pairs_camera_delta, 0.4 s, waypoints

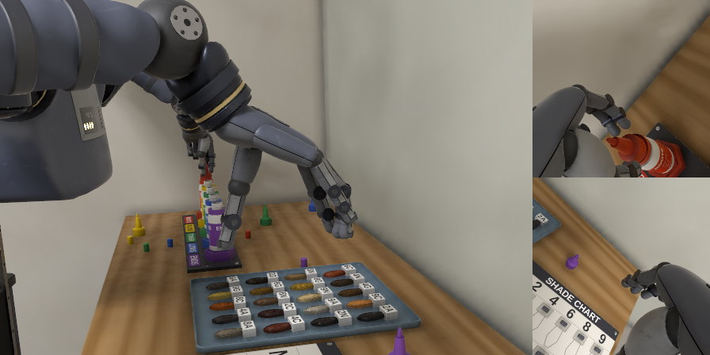R 16 55 575, 5 98 18, 95 -10 29, 96, tips 15 -12 123, 21 106 124, 4 106 125, -13 107 122, -28 104 102. L -168 -22 1545, 5 98 17, -14 18 -97, 37, tips 15 -21 124, 24 -73 125, 7 -72 125, -10 -40 66, -22 -40 59. Base. Camera 395, -5 -98 -18

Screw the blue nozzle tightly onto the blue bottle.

R: position x=-1 y=+0 z=+0 | L: position x=+14 y=-15 z=+2 rotation rx=+0.3 ry=+3.0 rz=+0.7 grip=+14 thumb thumb_x=+0 thumb_y=+7 thumb_z=+0 index index_x=+0 index_y=-7 index_z=+0 middle middle_x=+0 middle_y=-7 middle_z=+0 ring ring_x=+0 ring_y=+0 ring_z=+0 little little_x=+0 little_y=+0 little_z=+0 | base forward=+0 left=+0 turn_left=+0.0
